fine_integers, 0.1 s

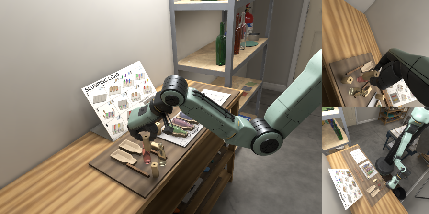R 637 264 189, 13 -32 -94, 94 34 1, 7, tips 20 38 149, 21 75 150, 8 53 76, -14 51 68. Base. Camera 219 786 697, 47 -72 -50, -86 -49 -10
63739,26353,18904,16349,23134,-2757,711,1950,3808,14856,2098,7530,15016,842,5330,7607,-1352,5069,6780,0,0,0

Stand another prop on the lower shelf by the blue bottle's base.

64768,20268,20308,17177,22632,-3054,0,2048,4990,14484,2271,6266,14608,840,5346,7574,-1348,5041,6821,3,-1,1
